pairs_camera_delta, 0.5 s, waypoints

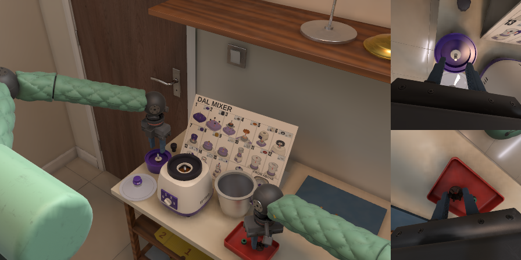R 204 360 1155, 0 79 61, -99 10 -13, 29. L -150 68 1452, 0 79 61, 81 36 -47, 42. Base. Camera 1039, 0 -79 -61

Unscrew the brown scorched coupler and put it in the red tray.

R: position x=-1 y=+21 z=+17 rotation rx=+0.1 ry=+0.0 rz=+0.0 grip=-29 | L: position x=+0 y=+0 z=+0 | base forward=+0 left=+0 turn_left=+0.0
